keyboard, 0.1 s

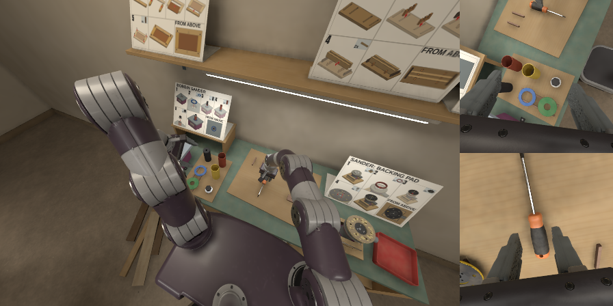R 231 874 468, 5 99 9, -88 0 48, 44. L -174 566 419, 53 82 21, -15 33 -93, 94. Base. Camera 970, 0 80 60, 100 0 0

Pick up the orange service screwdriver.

R> f3
